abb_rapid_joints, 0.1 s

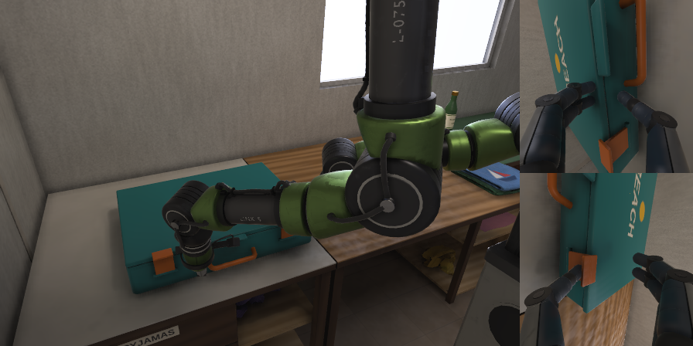R joints -56 -3 83 -9 -69 41, 407 112 128, 77 25 -59, 56 17 81, 68, tips 0 -40 146, 12 45 146, -12 45 147. L joints 38 -15 90 10 -69 -60, 405 339 92, 73 -25 -63, -60 21 -77, 31, tips 0 25 146, 12 -23 146, -12 -23 146. Torso joints 845. Base. Camera -229 485 620, 80 -38 -46, -43 -90 -1
T_ROB_R: MoveAbsJ [-56.2,-3.0,83.3,-9.1,-69.2,41.2], vmax, fine, tool0;
T_ROB_R: g_MoveTo 67.9;
T_ROB_R: Set_thumb [0.0,-39.9,146.0];
T_ROB_R: Set_index [11.5,45.2,146.4];
T_ROB_R: Set_middle [-11.5,44.9,146.6];
T_ROB_L: MoveAbsJ [38.1,-15.1,89.7,9.6,-68.9,-60.0], vmax, fine, tool0;
T_ROB_L: g_MoveTo 30.6;
T_ROB_L: Set_thumb [0.0,24.5,145.6];
T_ROB_L: Set_index [11.5,-23.2,146.3];
T_ROB_L: Set_middle [-11.5,-23.1,146.3];
Set_torso [844.6];
Set_base [0.0,0.0,0.0];

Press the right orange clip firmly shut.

T_ROB_R: MoveAbsJ [-58.1,-3.5,84.5,-9.5,-70.7,42.9], vmax, fine, tool0;
T_ROB_R: g_MoveTo 68.5;
T_ROB_R: Set_thumb [0.0,-37.9,146.0];
T_ROB_R: Set_index [11.5,49.2,146.4];
T_ROB_R: Set_middle [-11.5,49.9,146.6];
T_ROB_L: MoveAbsJ [38.1,-15.2,90.6,8.3,-70.7,-59.4], vmax, fine, tool0;
T_ROB_L: g_MoveTo 28.6;
T_ROB_L: Set_thumb [0.0,29.5,145.6];
T_ROB_L: Set_index [11.5,-18.2,144.3];
T_ROB_L: Set_middle [-11.5,-18.1,144.3];
Set_base [0.1,0.0,0.0];
